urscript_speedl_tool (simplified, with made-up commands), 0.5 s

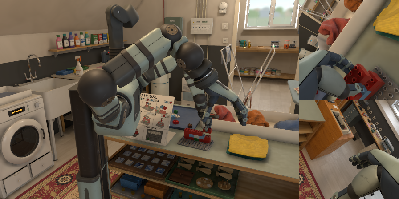R 196 260 598, 0 100 0, 99 0 -12, 81, tips 13 -10 103, 18 89 104, 3 90 105, -11 90 102. L 329 608 1263, 0 100 0, -49 0 -87, 26, tips 12 -20 104, 20 -59 105, 5 -59 105, -8 -36 46. Base. Camera 701, -1 31 95, 100 2 0

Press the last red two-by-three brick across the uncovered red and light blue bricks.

right: speedl(in_tool([0.000, 0.000, 0.000, 0.00, 0.00, 0.00]), a=5)
right: rq_move(0)
right: set_thumb([0.000, 0.000, 0.000])
right: set_index([0.000, 0.000, 0.000])
right: set_middle([0.000, 0.000, 0.000])
right: set_ring([0.000, 0.000, 0.000])
left: speedl(in_tool([-0.003, -0.002, 0.006, -0.01, 0.03, -0.04]), a=5)
left: rq_move(218)
left: set_thumb([0.000, 0.000, 0.000])
left: set_index([0.000, 0.000, 0.000])
left: set_middle([0.000, 0.000, 0.000])
left: set_ring([0.000, 0.000, 0.000])
set_base([0.000, 0.000, 0.000])
